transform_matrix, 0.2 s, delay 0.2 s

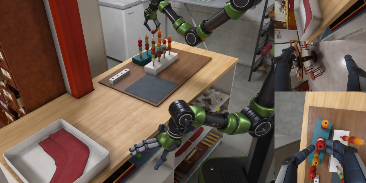R 509 -709 220, -11 -18 -98, -88 47 2, 27, tips 0 -23 145, 12 22 146, -12 22 146. L 593 352 103, 78 20 -60, -58 -15 -80, 126, tips 0 75 145, 12 -74 147, -12 -74 147. Base. Camera 581 1011 861, 3 -83 -56, -100 0 -6
right matrix: -0.458 -0.882 -0.114 0.509 -0.864 0.472 -0.176 -0.709 0.209 0.018 -0.978 0.220; gripper: 0.027; thumb: 0.000 -0.023 0.145; index: 0.012 0.022 0.146; middle: -0.012 0.022 0.146
left matrix: 0.247 -0.578 0.777 0.593 -0.969 -0.149 0.198 0.352 0.002 -0.802 -0.597 0.103; gripper: 0.126; thumb: 0.000 0.075 0.145; index: 0.012 -0.074 0.147; middle: -0.012 -0.074 0.147
base: 0.000 0.000 0.000

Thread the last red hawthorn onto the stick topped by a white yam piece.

right gripper: 0.017; thumb: 0.000 -0.016 0.145; index: 0.012 0.016 0.147; middle: -0.012 0.016 0.147
left matrix: 0.247 -0.578 0.778 0.593 -0.969 -0.150 0.197 0.352 0.003 -0.802 -0.597 0.102
